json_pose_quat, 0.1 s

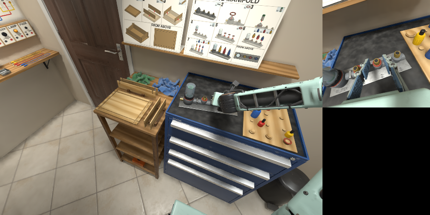R 644 100 78, 78 6 -63, 8 -100 0, 46. Base. Camera -6 167 607, 63 28 -72, 40 -92 0
{"arm": {"position": [0.644, 0.100, 0.078], "rotation": [0.018, -0.901, -0.033, -0.432], "gripper": 0.046}, "base": [0.000, 0.000, 0.000]}

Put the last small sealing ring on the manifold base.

{"arm": {"position": [0.627, 0.082, 0.094], "rotation": [0.012, -0.902, -0.021, -0.430]}}
